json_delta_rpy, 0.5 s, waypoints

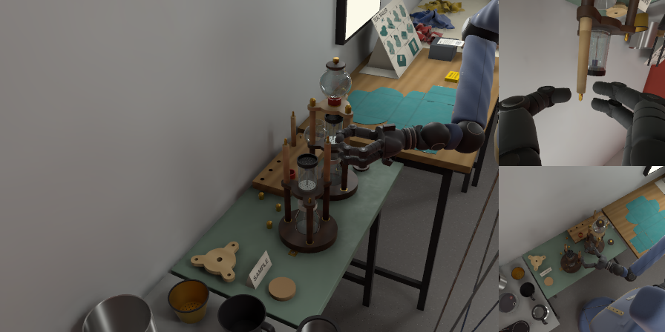R 545 -60 245, 86 51 -3, -52 86 -1, 32, tips 0 -28 158, 15 26 160, -15 27 160. Base. Camera 163 998 946, 44 -70 -56, -87 -50 -7

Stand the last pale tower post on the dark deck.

{"arm": {"position": {"x": 29.1, "y": 20.7, "z": 74.9}, "rotation": {"roll": -16.6, "pitch": 30.6, "yaw": -5.0}, "thumb": {"thumb_x": 0.0, "thumb_y": 0.0, "thumb_z": 0.6}, "index": {"index_x": 0.0, "index_y": -0.1, "index_z": -0.1}, "middle": {"middle_x": 0.0, "middle_y": 0.1, "middle_z": -0.1}}}
